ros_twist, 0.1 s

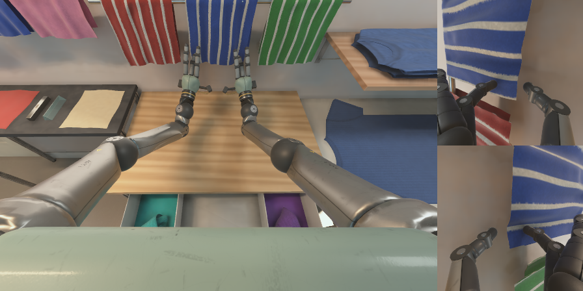R 847 -86 1017, 86 21 46, -47 1 88, 45, tips 0 -32 145, 23 102 129, 0 31 147, -23 103 129. L 830 98 1035, 87 -21 45, 46 0 -89, 46, tips 0 33 145, 23 -103 129, 0 -31 147, -23 -103 129. Base. Head 0 57. Camera 126 1 1451, 54 0 -84, 0 -100 0

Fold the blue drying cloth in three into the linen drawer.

right_twist: {linear: {x: 0.003, y: -0.002, z: 0.015}, angular: {x: 0.00, y: 0.00, z: 0.00}}
right_gripper: {position: 0.045}
right_thumb: {thumb_x: 0.000, thumb_y: 0.000, thumb_z: 0.000}
right_index: {index_x: 0.000, index_y: 0.000, index_z: 0.000}
right_middle: {middle_x: 0.000, middle_y: 0.000, middle_z: 0.000}
right_ring: {ring_x: 0.000, ring_y: 0.000, ring_z: 0.000}
left_twist: {linear: {x: -0.001, y: 0.003, z: 0.012}, angular: {x: 0.00, y: 0.00, z: 0.00}}
left_gripper: {position: 0.045}
left_thumb: {thumb_x: 0.000, thumb_y: 0.000, thumb_z: 0.000}
left_index: {index_x: 0.000, index_y: 0.000, index_z: 0.000}
left_middle: {middle_x: 0.000, middle_y: 0.000, middle_z: 0.000}
left_ring: {ring_x: 0.000, ring_y: 0.000, ring_z: 0.000}
cmd_vel: {linear: {x: 0.000, y: 0.000}, angular: {z: 0.00}}
head: {pan: 0.00, tilt: 0.00}
